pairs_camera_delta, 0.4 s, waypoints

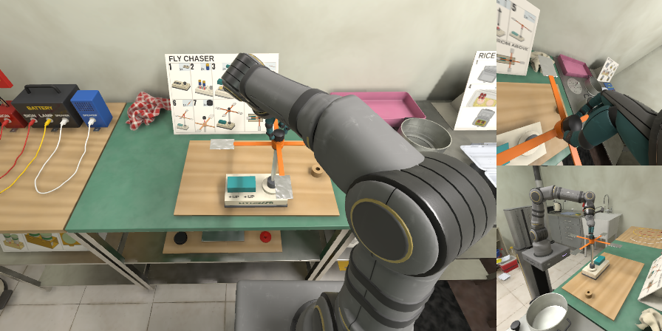R 76 -80 604, 0 64 77, 84 -41 35, 16, tips 14 19 104, 13 58 105, 6 37 53. Base. Head 1 50. Camera 698, 0 -64 -77

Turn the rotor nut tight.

position x=-1 y=+0 z=-1 rotation rx=+0.1 ry=-35.2 rz=-42.6 grip=+5 thumb thumb_x=-1 thumb_y=-3 thumb_z=+0 index index_x=+0 index_y=+3 index_z=+0 middle middle_x=+0 middle_y=+0 middle_z=+1 | head pan=-0.1 tilt=+0.0
